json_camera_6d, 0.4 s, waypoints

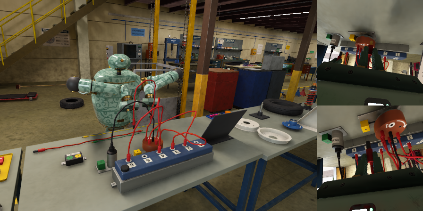R -148 88 1100, 32 87 -37, 87 -11 49, 15. L -52 68 1280, 7 90 -44, 98 1 18, 11. Base. Camera 627, 6 -95 -31
{"right": {"position": [-0.148, 0.088, 1.100], "rotation": [-0.384, 0.479, 0.789, 0.867, -0.107, 0.487], "gripper": 0.015}, "left": {"position": [-0.052, 0.068, 1.280], "rotation": [-0.160, 0.446, 0.881, 0.984, 0.007, 0.175], "gripper": 0.011}, "base": [0.000, 0.000, 0.000]}

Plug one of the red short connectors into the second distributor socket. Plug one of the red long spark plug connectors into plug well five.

{"right": {"position": [-0.148, 0.087, 1.100], "rotation": [-0.384, 0.479, 0.790, 0.867, -0.107, 0.486], "gripper": 0.000}, "left": {"position": [-0.052, 0.067, 1.279], "rotation": [-0.159, 0.446, 0.881, 0.985, 0.006, 0.175], "gripper": 0.000}, "base": [0.032, -0.014, 0.000]}
